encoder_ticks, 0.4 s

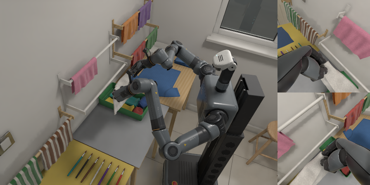R joints 82 64 -51 126 66 -101 170, 581 -93 439, 61 50 -61, 28 -86 -42, 0, tips 18 47 120, 25 59 125, 6 57 124, -13 52 121. L joints 63 50 -26 110 64 -91 120, 633 87 440, 22 -77 -60, -72 -54 43, 0, tips 18 -45 120, 25 -59 125, 6 -58 125, -13 -53 121. Torso joints 617. Base. Camera 465 1039 1346, 4 -73 -68, -99 -12 7
2986,2776,1467,3477,2802,897,3986,0,18,47,120,25,59,125,6,57,124,-13,52,121,2761,2621,1757,3303,2776,1007,3413,0,18,-45,120,25,-59,125,6,-58,125,-13,-53,121,617,0,0,2048

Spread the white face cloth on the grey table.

2914,2679,1428,3452,2665,904,4013,0,21,68,109,23,40,116,6,49,120,-13,52,121,2654,2630,1773,3305,2731,1083,3354,0,21,-67,109,23,-41,117,6,-48,119,-13,-52,121,618,0,0,2048
